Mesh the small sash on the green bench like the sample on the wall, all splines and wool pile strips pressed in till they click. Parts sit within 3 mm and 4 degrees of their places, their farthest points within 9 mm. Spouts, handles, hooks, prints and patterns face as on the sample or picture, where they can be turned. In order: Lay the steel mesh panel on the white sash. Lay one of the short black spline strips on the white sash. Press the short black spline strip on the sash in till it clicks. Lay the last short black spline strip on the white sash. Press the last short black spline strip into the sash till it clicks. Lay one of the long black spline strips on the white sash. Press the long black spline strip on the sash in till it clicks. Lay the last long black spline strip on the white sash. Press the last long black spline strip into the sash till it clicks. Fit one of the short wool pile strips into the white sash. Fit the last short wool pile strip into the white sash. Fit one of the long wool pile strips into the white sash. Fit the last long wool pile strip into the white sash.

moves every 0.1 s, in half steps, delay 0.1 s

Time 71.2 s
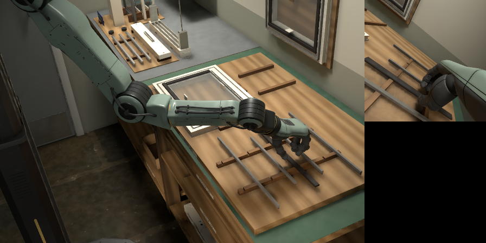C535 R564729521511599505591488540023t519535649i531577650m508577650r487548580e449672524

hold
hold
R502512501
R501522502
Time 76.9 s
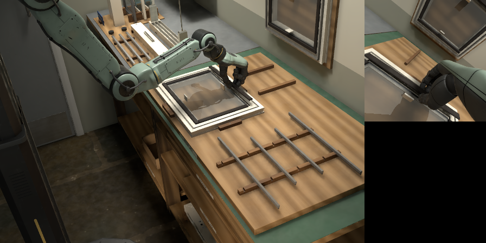C535 R529727630500600503591499542011t519539648i530570650m508569650r487552568e433678563

R500504500498502499500
R500504500498498499500
R500502500500496500500
R500502500500494500500t499512497m500493497
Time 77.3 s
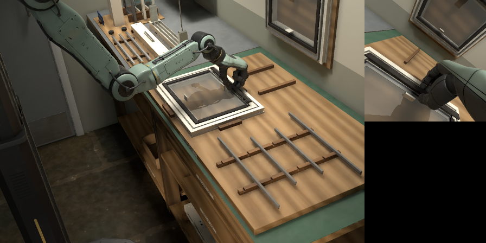C535 R529729631501600503591498540011t519539648i530570650m508569650r487552568e432678563

R500502500498494499500
R500502500498496499500
R500502500500496500500
R500502500502500501500
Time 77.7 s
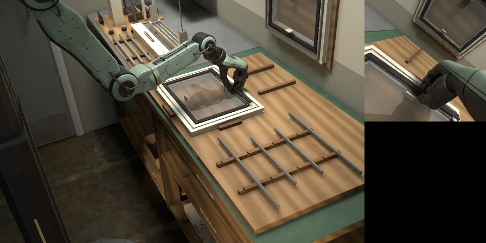C535 R529729630501600502590498544011t519539649i530570650m508569649r487552568e433678563

R498500499500504500500
R498500499500504500500
hold
hold
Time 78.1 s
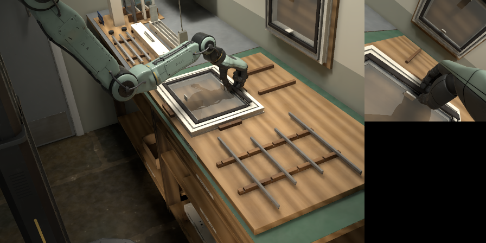C535 R529729630501600502590498543011t519539649i530570650m508569649r487552568e432678563

hold
R502500501
Rt500509498i500497499m499495498
Rt500503499i500499499m500498499
Rt500499500i500501500m500501500
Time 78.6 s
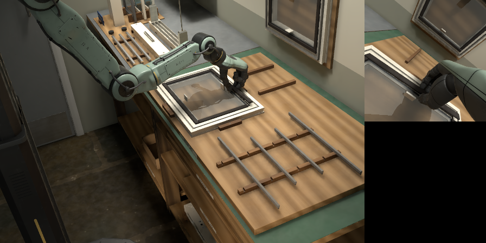C535 R529730631501600502591498542012t519539649i530570650m508569649r487552568e433678563

hold
Rt500499500i500501500m500501500
Ri500501500m500501500
Rt500497500i500503500m500503500
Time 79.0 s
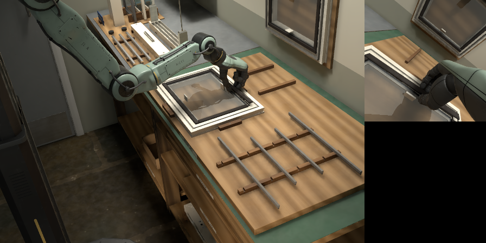C535 R529730631501600502591498542015t519537649i530571650m508571650r487552568e433678563

hold
Rt500497500
hold
R500498500
R500492500
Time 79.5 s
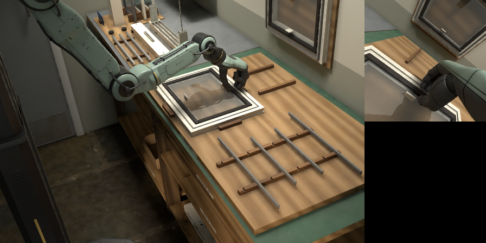C535 R529730631501600502591498542021t519534649i530574650m508574650r487552568e433678563

R498486499500502500500t500501500m500502500r500498504
R495486496498504501500t500502500i500501500r500499506
R491490494496504501500t501503500i500499500m500498500r500497511
R495496496t501506500i500496500m500495500
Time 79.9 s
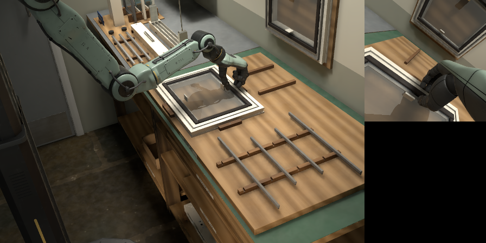C535 R529727630500600502591499541021t519535649i530574650m508575650r487551571e432678563

R498502499t500506500
Rt500505500i500496500m500495500
Rt500505500i500496500m500495500
Rt500505500i500496500m500495500
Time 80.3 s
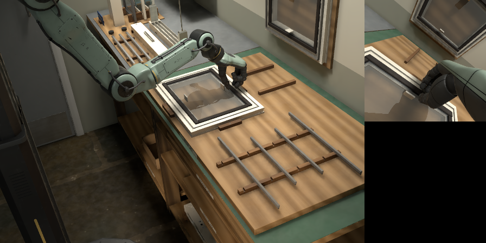C535 R528727630501600501592499540010t519541649i530571650m508570650r487549579e432678563

Rt500505500i500496500m500495500
Rt500505500i500496500m500495500
R500506500t500505500i500496500
R500512500t500501500i500499500m500499500
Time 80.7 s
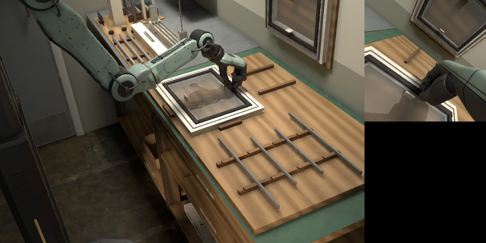C535 R528727630501600501592499540000t520547649i530566650m508563650r487549579e432678563

R500514500t500506498i500497499m500497499r500500499
R498514499t501510496i499496498m499496498r500500496
R498518499498500501500t501514495i499495498m499495497
R498524499t500505499i500498500m500498500r500500496
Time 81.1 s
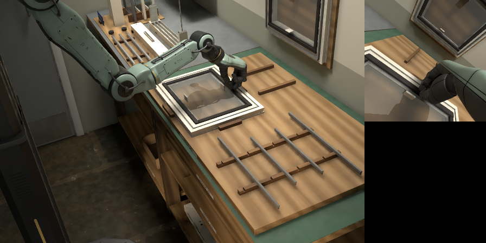C535 R528728630501600501592499540000t520550648i530563649m508561649r487549578e432678563

R497528497t500503499i500500501m500499500r500500497
R495530496r500500497
R495532496t501508497i500499499m500498499r500501498
Rt501513496i499498499m500496498r500501498
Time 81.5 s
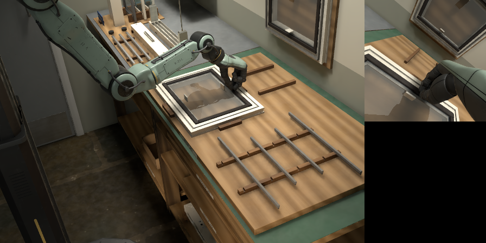C535 R529729630502600501592498540000t519549649i530560649m508560649r487549573e432678564

Rt501514495r500501497
R493530496r500501497
R493528494r500501497
R493520494
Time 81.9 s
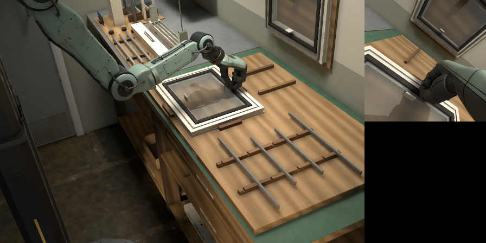C535 R529729630502600501592498540000t519550648i529560648m508559648r487550570e432678564

R495510495i500497499r500501498
R495500496t501512496
R497490497
R497480497
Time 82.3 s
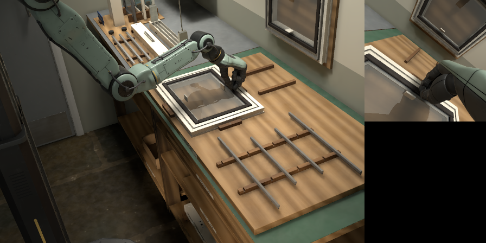C535 R528728630501600500592499540000t520551648i530562649m508560649r487551568e432678564

R501472498
R501468496
R503464490t501508497i499498499m499497499r500501499
R504476485t500502499i500501500m499500500
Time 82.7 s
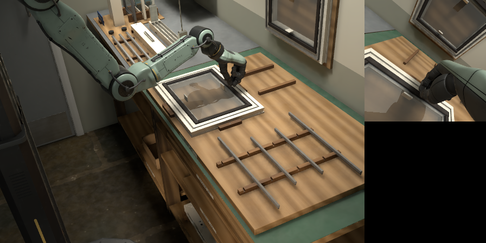C535 R528723629501600500592500540000t520551648i531562649m508560649r487551567e432678564

R503492482500502500500r500499502
R501500488r500498504
Rr500498505
hold
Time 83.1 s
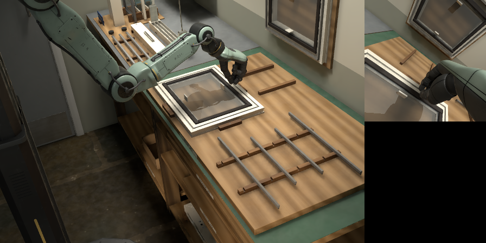C535 R528720626501600500592499539000t520550648i531563649m507561649r487551569e432678562

Ri500499500
Rr500500501
Rt500496502i501508503m500496497
Rt499478504i500524505m499488482r500499502
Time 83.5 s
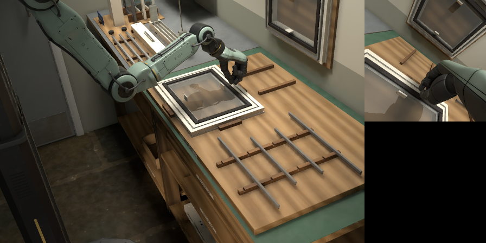C535 R529720626501600500592500539000t520550648i531563650m507561649r487550572e432678562

Rt498463504i495544503m499485460r500499504
Rt500451500i491548498m500494449r500499506
Rt502463497i492535495m501504461r500499506
Rt501472495i493520495m502507481
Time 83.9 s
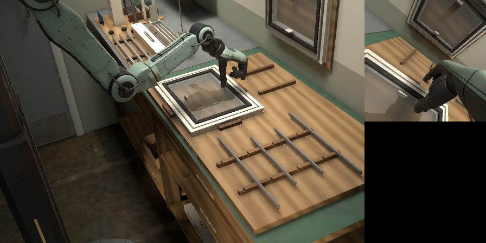C535 R529720626501600500592500539053t519507652i525612653m507547601r487549577e432678562

Rm501503494
hold
Ri499503499
Rt500504501i499499500
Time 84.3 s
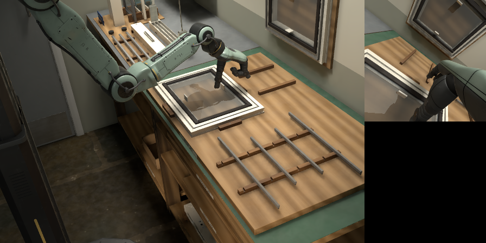C535 R529720626501600500592500539081t519487648i520624649m508552590r487548580e432678562

R501500496t500508501i499495501
R503500488t500511501i499491501
R504500476t500511500i500490501
R507500467t500511500i500490500
R513498445500502500500t500510500i500490500
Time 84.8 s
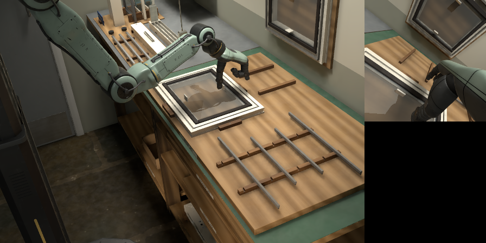C535 R529720623501600500592500539065t520499649i519614650m508552590r487548580e432679561

R517498422t500509499i500490499
R519500408501502498500t500510493i500489493
R521500400501504498500t501511486i501489488
R522500398t502510483i502490483
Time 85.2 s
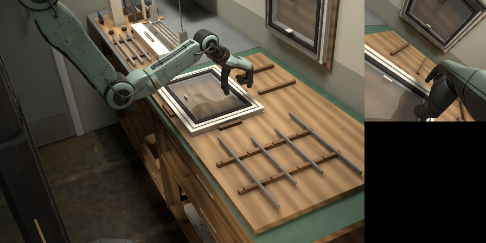C535 R533720608501600500592499538045t520512647i519600648m508552590r487548580e430681555

R521502400500502500500i502491487
R521500400500502500500t501506493i502491493
R519500400500504500500t501507497i502491498
R521500400t500510498i501490499
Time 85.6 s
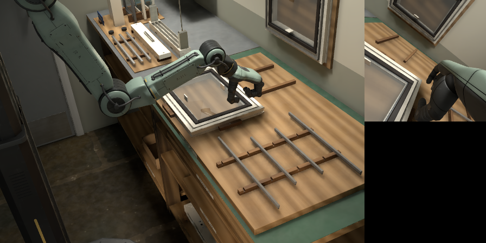C535 R537720585502600501593498537028t522522631i522587631m508552590r487548580e429682547

R521500400499502498500t500508499i501490500
R521500400499504498500i500495500
R521500400t500505500i500495500
R521504400500502500500t500507500i500497500
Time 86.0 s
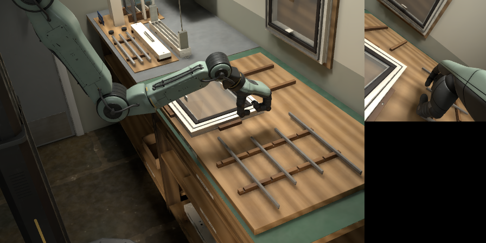C535 R542720563503600501594497534012t522532629i523576631m508552589r487548580e430682541

R521512402500502500500t500501498i501493497m500500499r500500499
R520526406t500497500i500499500m500501500r500501500
R520540410498502499500t500499500r500501500
R516546419t500503501m500500501r500500501
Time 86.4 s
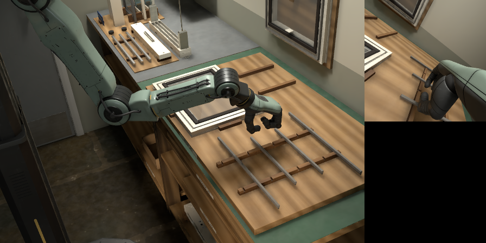C535 R547723541503600502594497533007t522536628i524571629m508552589r487548579e434681534

R515544431499502498500
R511532451t501505498i501495498m500500499r500500499
R506520471t500502500i500501500m499500500r500500499
R502510486i500501500m500500501
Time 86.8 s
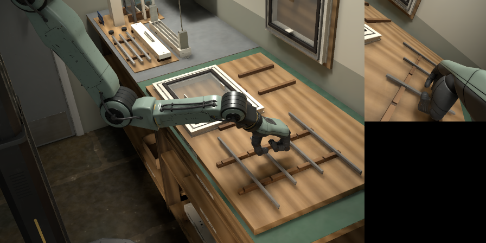C535 R550732526503600502595496532005t522539628i524572630m508552590r487549580e437679529

Rm500500501
R500500500r500500501
hold
R500500500
R500504500
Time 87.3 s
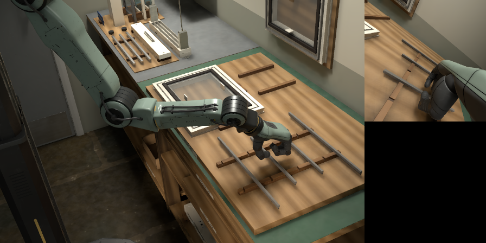C535 R550733524504600501595496532004t522540629i524573630m508552590r487549580e437679529

R499512502
R501514502
R502514501t500501500i500499500
R500508500t500505500i500496500
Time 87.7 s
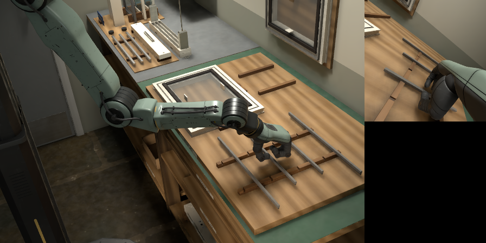C535 R550736524504600501595496532004t522540629i524573630m508552590r487549580e437679529

R498506499i500495500
Rt500504500i500495500
R500500500t500498500i501495500
Rt500498500i501495500
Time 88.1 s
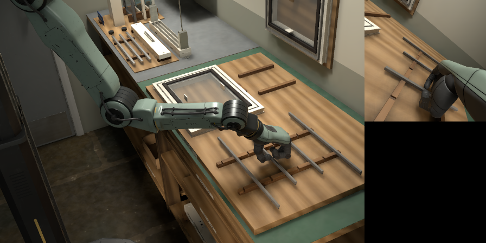C535 R550737524504600501595496532000t522544629i524568631m508552590r487549580e437679529

Ri501495500
Rt500503499i500499499m500500499r500500499
Rt501505498i500499498m500500497r500500497
R500494500m500499496r500500496
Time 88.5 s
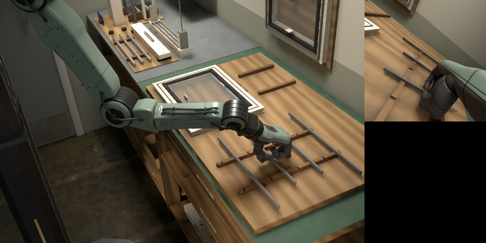C535 R550737524504600501595496532000t522542629i525565631m508552589r487549580e437679529

R500484500t501505498i501496498m500500496
R500472500m500500496r500500497
R500464500t501506498i501495497m500500496r500500497
R500462500i501494497m500500496r500500497
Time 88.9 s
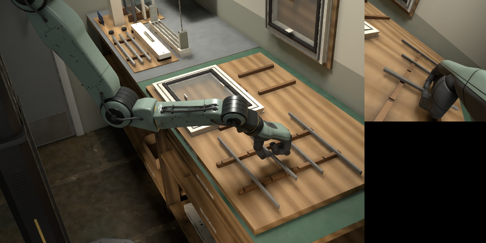C535 R550732524504600501595496532000t522544628i525565631m508552584r487549575e437679529

R500468500m500500496r500500497
R500482500m500500496r500501497
R500494500499500502500
Rm500501497r500501497
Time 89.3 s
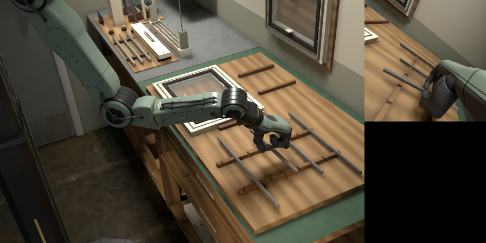C535 R550727524504600501595496532000t522544629i525565631m508552579r487549571e438679529

hold
hold
R499488504499500502500m500501499r500501498
R495476511497498503500
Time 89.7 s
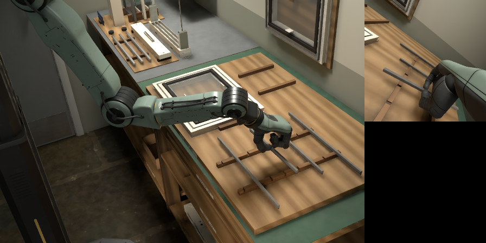C535 R550727524503600501595497532000t522544629i525565631m508553577r487550569e438679529

R484474535497490503500
R470482564497480503500
R461490583498474501500
R458498592499472502500
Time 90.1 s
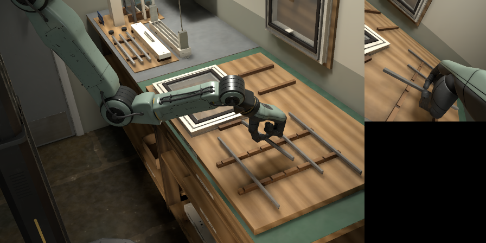C535 R546722534501600498591500542000t522544629i525565631m508554576r487551567e437679531

R456502594501472502500
R456500594502472501500
R456500594502470501500
R455500596500470500500
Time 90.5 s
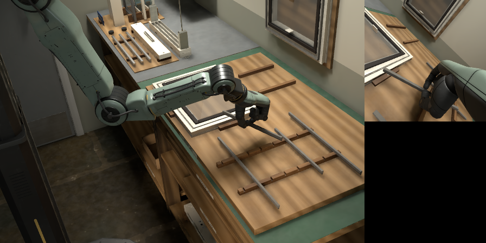C535 R536722555501600498580500560000t522544629i525565631m508554576r487551567e431682536

R455500596500472500500
R456500594501472502500
R456502594501470502500
R456500594502470501500
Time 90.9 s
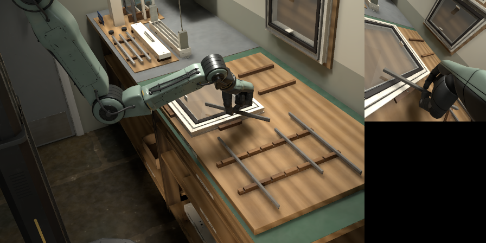C535 R526722576501600498565501576000t522544629i525565631m508554576r487551567e426683541

R456500594502472501500
R456500594502472501500
R456500594502472501500
R456500594502470501500
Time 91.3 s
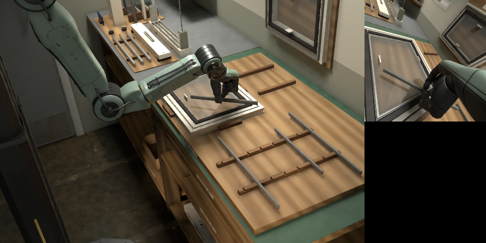C535 R516722597502600498546501589000t522544629i525565631m508554576r487551567e425684545

R456500594500470500500
R456498594500472500500
R456498594501472502500
R456500594501472502500
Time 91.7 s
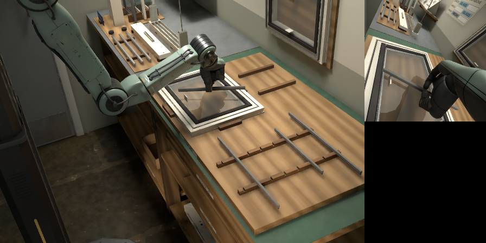C535 R506722618502600498525501597000t522544629i525565631m508554576r487551567e426683551

R458500594502472501500
R456500594502472501500
R456498594502470501500
R456500594500470500500
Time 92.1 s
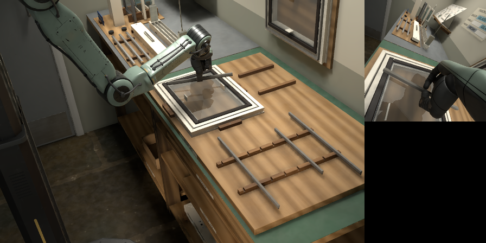C535 R496722639502600498503502600000t522544629i525565631m508554576r487551567e429680560

R456504594500472500500
R456510592502472501500
R461522581502474501500
R469532568502478501500
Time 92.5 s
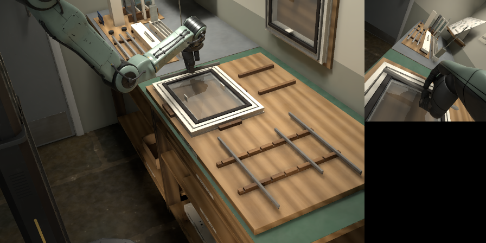C535 R486724659503600498481502598000t522544629i525565631m508554576r487551567e433675571

R479530548502486501500
R488522530502490501500
R494512515
hold
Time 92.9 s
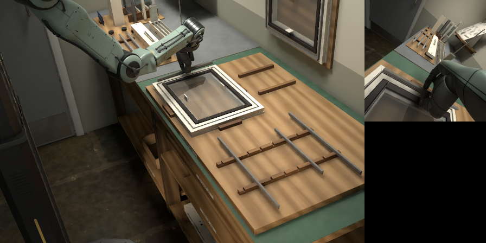C535 R482730669502600498470502595000t522544629i525565631m508554576r487551567e435671579

hold
R501500498
hold
R500502500
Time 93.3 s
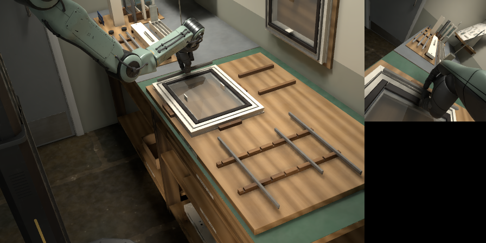C535 R481730669502600499470502596000t522544629i525565631m508554576r487551567e435671579

R500508500500502500500
R500512500500504500500
R500508500
R500504500
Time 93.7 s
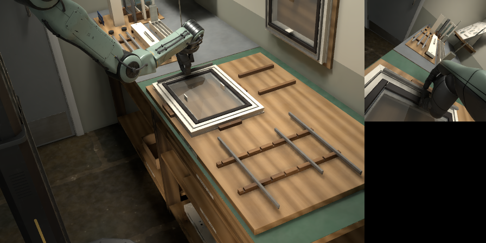C535 R481732669502600499472502596000t522544629i525565631m508554576r487551567e435671579

R500502500500498500500
R500502500500494500500
R502502501500494500500
R500504500500496500500
